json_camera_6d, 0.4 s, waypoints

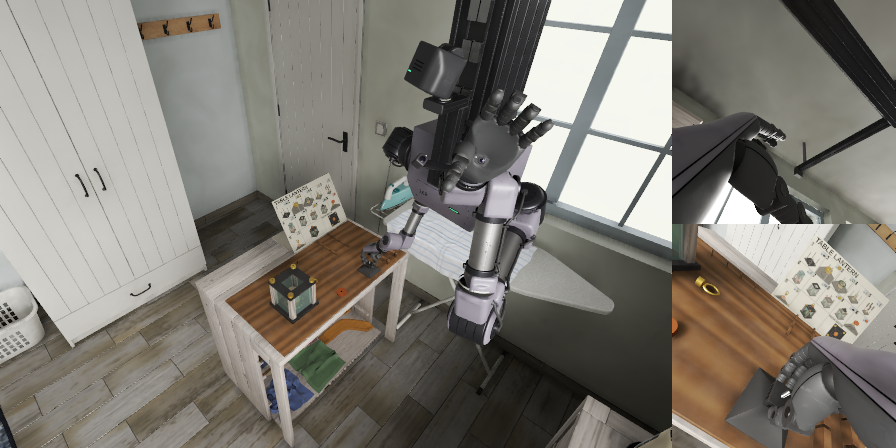R 162 194 1817, 0 79 61, -73 -42 54, 28, tips 15 23 124, 22 66 125, 5 67 125, -11 40 66, -27 38 59. L 171 -96 449, -43 33 -84, -40 77 50, 96, tips 15 12 123, 26 -105 124, 5 -106 125, -16 -106 122, -40 -102 103. Base. Camera 1322, 0 -79 -61
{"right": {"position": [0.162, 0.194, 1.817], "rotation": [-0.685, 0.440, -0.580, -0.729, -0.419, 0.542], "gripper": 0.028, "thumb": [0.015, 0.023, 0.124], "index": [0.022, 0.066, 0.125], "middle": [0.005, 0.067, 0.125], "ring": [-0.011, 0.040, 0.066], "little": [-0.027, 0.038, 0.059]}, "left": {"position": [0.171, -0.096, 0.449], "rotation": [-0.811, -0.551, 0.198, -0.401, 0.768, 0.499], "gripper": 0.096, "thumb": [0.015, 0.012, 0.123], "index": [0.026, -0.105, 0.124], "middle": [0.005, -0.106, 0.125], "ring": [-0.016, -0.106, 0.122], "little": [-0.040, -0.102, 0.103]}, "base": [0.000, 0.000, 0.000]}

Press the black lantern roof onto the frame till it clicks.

{"right": {"position": [0.163, 0.189, 1.813], "rotation": [-0.685, 0.440, -0.580, -0.728, -0.419, 0.542], "gripper": 0.011, "thumb": [0.018, 0.053, 0.114], "index": [0.021, 0.051, 0.121], "middle": [0.005, 0.055, 0.120], "ring": [-0.011, 0.040, 0.061], "little": [-0.027, 0.038, 0.056]}, "left": {"position": [0.171, -0.096, 0.449], "rotation": [-0.811, -0.551, 0.198, -0.401, 0.768, 0.499], "gripper": 0.096, "thumb": [0.015, 0.012, 0.123], "index": [0.026, -0.105, 0.124], "middle": [0.005, -0.106, 0.125], "ring": [-0.016, -0.106, 0.122], "little": [-0.040, -0.102, 0.103]}, "base": [0.000, 0.000, 0.000]}
